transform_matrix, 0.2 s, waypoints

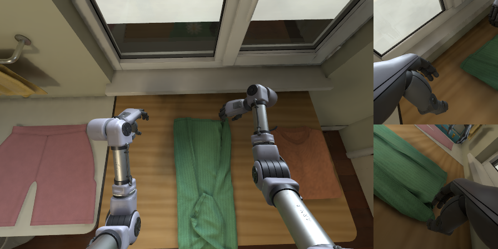R 543 -234 61, -1 0 -100, 6 100 0, 34, tips 15 24 124, 23 72 125, 5 74 125, -13 73 122, -34 73 109. L 491 191 148, -5 -16 -99, -95 30 0, 59, tips 15 -10 124, 24 -84 126, 5 -84 125, -14 -84 122, -36 -84 110. Base. Camera 216 -2 847, 36 -1 -93, -4 -100 0
right matrix: -0.998 0.061 -0.008 0.543 0.061 0.998 0.000 -0.234 0.008 0.000 -1.000 0.061; gripper: 0.034; thumb: 0.015 0.024 0.124; index: 0.023 0.072 0.125; middle: 0.005 0.074 0.125; ring: -0.013 0.073 0.122; little: -0.034 0.073 0.109
left matrix: -0.293 -0.955 -0.052 0.491 -0.941 0.298 -0.160 0.191 0.168 0.002 -0.986 0.148; gripper: 0.059; thumb: 0.015 -0.010 0.124; index: 0.024 -0.084 0.126; middle: 0.005 -0.084 0.125; ring: -0.014 -0.084 0.122; little: -0.036 -0.084 0.110
base: 0.000 0.000 0.000

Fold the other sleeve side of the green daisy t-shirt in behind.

right matrix: -0.999 0.049 -0.005 0.544 0.049 0.999 0.000 -0.232 0.005 0.000 -1.000 0.050; gripper: 0.030; index: 0.023 0.071 0.125; middle: 0.005 0.072 0.125; little: -0.033 0.073 0.109
left matrix: -0.294 -0.955 -0.052 0.491 -0.941 0.298 -0.160 0.191 0.168 0.002 -0.986 0.148; thumb: 0.015 -0.009 0.124; index: 0.024 -0.083 0.126
